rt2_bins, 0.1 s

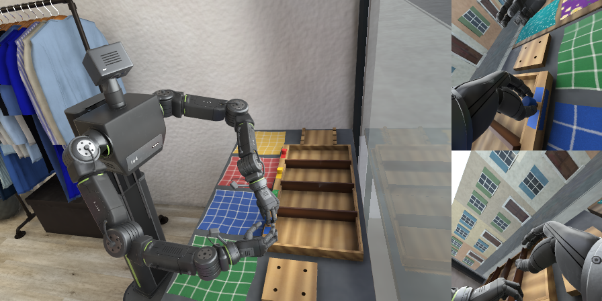R 651 -85 170, 0 100 0, 100 0 0, 29, tips 13 18 104, 20 60 106, 5 61 105, -8 34 55, -17 33 50. L 589 44 66, 0 0 -100, -86 51 0, 16, tips 13 -24 104, 20 -52 106, 5 -54 105, -8 -35 50, -18 -34 45. Base. Camera 991 -697 844, -50 71 -49, 85 50 -15

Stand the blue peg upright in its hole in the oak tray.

0 128 128 128 128 128 128 163 128 128 128 128 128 128 128 128 128 128 128 128 128 128 128 128 128 127 128 128 128 251 128 128 128 128 128 128 128 128 128 128 128 128 128 128 128 128 128 128
